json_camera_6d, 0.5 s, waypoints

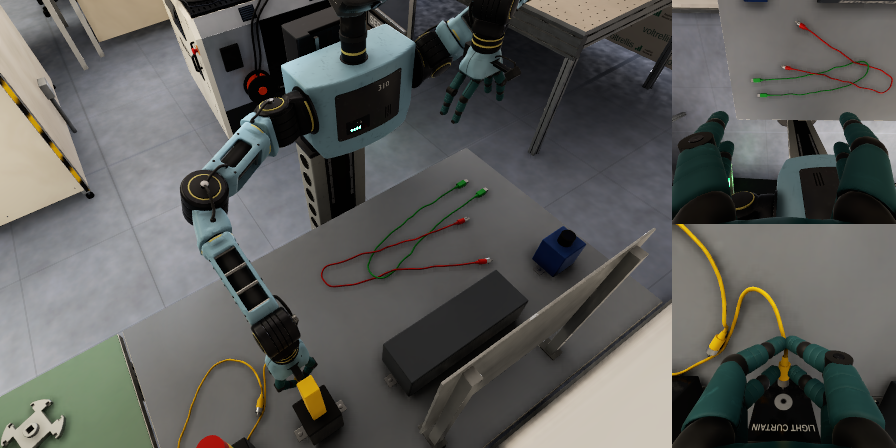R -92 324 914, 7 61 79, 82 -49 30, 0, tips 18 -4 131, 19 8 131, -19 11 130, -19 -11 130. L 308 -274 946, 6 61 79, -84 46 -28, 112, tips 19 66 131, 19 -66 131, -19 -66 131, -19 66 131. Base. Camera 966, -6 -61 -79
{"right": {"position": [-0.092, 0.324, 0.914], "rotation": [-0.569, -0.629, 0.529, 0.820, -0.486, 0.304], "gripper": 0.000, "thumb": [0.018, -0.004, 0.131], "index": [0.019, 0.008, 0.131], "middle": [-0.019, 0.011, 0.130], "ring": [-0.019, -0.011, 0.130]}, "left": {"position": [0.308, -0.274, 0.946], "rotation": [0.534, 0.649, -0.541, -0.843, 0.457, -0.284], "gripper": 0.112, "thumb": [0.019, 0.066, 0.131], "index": [0.019, -0.066, 0.131], "middle": [-0.019, -0.066, 0.131], "ring": [-0.019, 0.066, 0.131]}, "base": [0.000, 0.000, 0.000]}

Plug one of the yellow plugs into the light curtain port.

{"right": {"position": [-0.082, 0.336, 0.905], "rotation": [-0.591, -0.617, 0.520, 0.804, -0.502, 0.317], "gripper": 0.000, "thumb": [0.018, 0.016, 0.118], "index": [0.019, -0.023, 0.111], "middle": [-0.019, -0.018, 0.113], "ring": [-0.019, 0.017, 0.113]}, "left": {"position": [0.308, -0.274, 0.946], "rotation": [0.534, 0.650, -0.541, -0.843, 0.456, -0.285], "gripper": 0.112, "thumb": [0.019, 0.066, 0.131], "index": [0.019, -0.066, 0.131], "middle": [-0.019, -0.066, 0.131], "ring": [-0.019, 0.066, 0.131]}, "base": [0.000, 0.000, 0.000]}
